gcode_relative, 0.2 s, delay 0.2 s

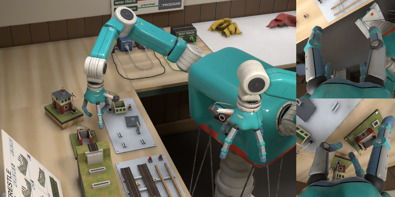R 501 -311 908, 0 -9 -100, 94 -33 3, 26, tips 0 -20 123, 93 0 112, 0 20 123, -94 0 110. L 412 325 1132, 0 0 -100, 0 -100 0, 126, tips 0 73 123, 73 0 123, 0 -73 123, -73 0 123. Base. Camera 1197 927 1919, -51 -66 -56, -80 60 1

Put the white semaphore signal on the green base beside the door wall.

T1 G91 G1 X-39.4 Y-31.3 Z8.4 A1.6 B0.1 C-0.1 S26.5
